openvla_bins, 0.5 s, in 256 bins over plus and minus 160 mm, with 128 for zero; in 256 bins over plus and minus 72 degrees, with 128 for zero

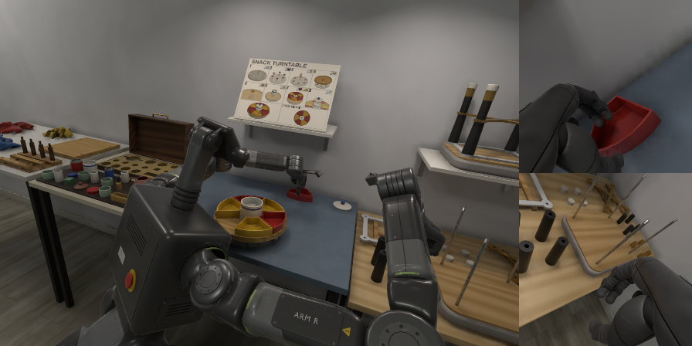R 366 202 665, -8 93 36, 97 -2 26, 29, tips 15 24 124, 24 69 125, 6 69 125, -10 41 66, -21 40 59. L 194 81 1296, -1 83 55, -35 51 -78, 45, tips 15 -17 124, 24 -77 125, 6 -76 125, -10 -41 66, -21 -39 59. Base. Camera 594, 8 -93 -37

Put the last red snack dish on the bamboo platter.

128 128 128 128 128 128 78 128 128 128 128 128 128 128 128 128 128 128 128 128 128 128 128 140 133 128 128 128 94 128 124 128 128 131 128 128 132 128 128 128 128 128 128 128 128 128 128
